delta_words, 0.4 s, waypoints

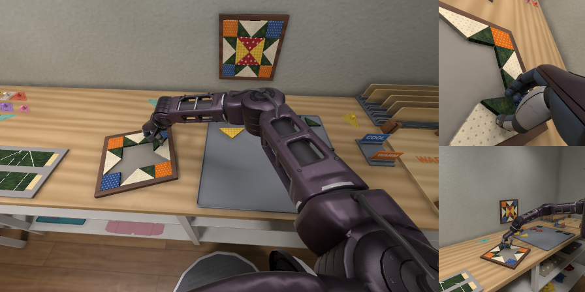R -234 492 413, 1 100 0, -87 1 50, 29, tips 13 18 105, 20 60 105, 5 61 105, -8 35 51, -18 34 46. Base. Head -17 52. Camera 519, 0 78 62, 100 0 0

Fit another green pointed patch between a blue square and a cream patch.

R right 2 away 1 open 5t500497500i500504500m500503500r500500500l500500500 B500500500
